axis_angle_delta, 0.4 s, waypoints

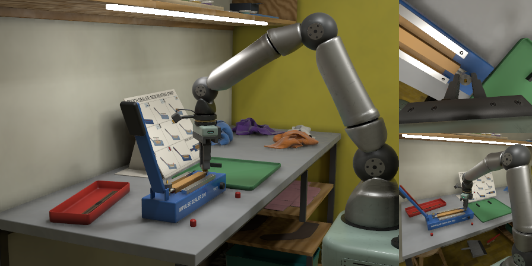R 524 30 92, 0 0 -100, 65 -76 0, 23. Camera -116 1472 452, 41 -90 -17, -91 -42 1

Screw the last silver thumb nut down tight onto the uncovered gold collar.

position: -0.1 0.0 0.1; rotation: 0.00 0.00 -1.00 39.5; gripper: 0.0
